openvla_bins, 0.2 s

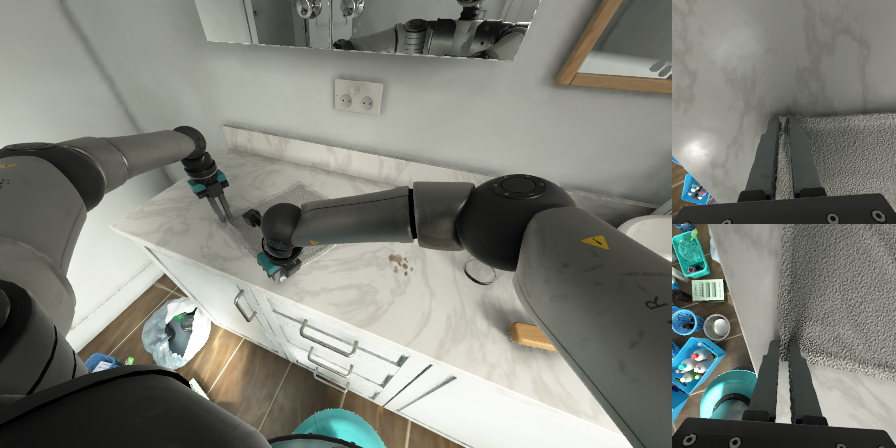R -133 116 524, -25 50 83, 70 -50 51, 9. L -328 -23 665, 1 70 71, 70 -51 49, 11. Camera 470, 0 -71 -71

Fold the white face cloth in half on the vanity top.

128 128 128 129 128 127 14 128 128 128 128 128 127 18
